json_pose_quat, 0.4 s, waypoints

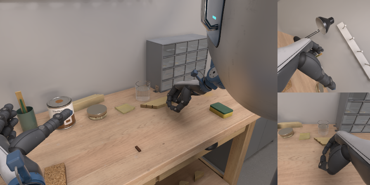R 250 -446 49, 48 26 -84, 47 -88 0, 0, tips 25 51 155, 26 78 157, 9 62 95, -14 59 85, -31 57 77. L 580 -4 259, 10 -98 15, -99 -11 0, 136, tips 21 15 175, 30 -148 177, 6 -149 178, -18 -150 173, -40 -147 146. Camera 217 357 526, 20 -87 -44, -98 -22 -2
{"right": {"position": [0.250, -0.446, 0.049], "rotation": [0.069, -0.930, -0.230, -0.278], "gripper": 0.000, "thumb": [0.025, 0.051, 0.155], "index": [0.026, 0.078, 0.157], "middle": [0.009, 0.062, 0.095], "ring": [-0.014, 0.059, 0.085], "little": [-0.031, 0.057, 0.077]}, "left": {"position": [0.580, -0.004, 0.259], "rotation": [0.507, 0.485, -0.436, 0.563], "gripper": 0.136, "thumb": [0.021, 0.015, 0.175], "index": [0.030, -0.148, 0.177], "middle": [0.006, -0.149, 0.178], "ring": [-0.018, -0.150, 0.173], "little": [-0.040, -0.147, 0.146]}}

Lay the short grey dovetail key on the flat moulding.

{"right": {"position": [0.284, -0.527, 0.048], "rotation": [0.032, -0.948, -0.123, -0.292], "thumb": [0.026, 0.055, 0.153], "index": [0.027, 0.075, 0.155], "middle": [0.009, 0.063, 0.094], "ring": [-0.014, 0.060, 0.083], "little": [-0.030, 0.058, 0.075]}, "left": {"rotation": [0.507, 0.485, -0.436, 0.564]}}
